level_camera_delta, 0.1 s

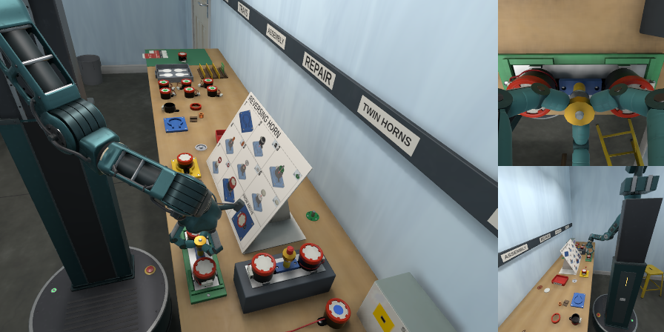R -71 623 485, -1 100 0, -23 0 -97, 24, tips 0 -22 136, 17 10 136, -17 10 136. Base. Camera 685, 5 60 79, 100 -8 0

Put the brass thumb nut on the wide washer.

R500505500500500500485t500504498i493494495m507494495 B500500500
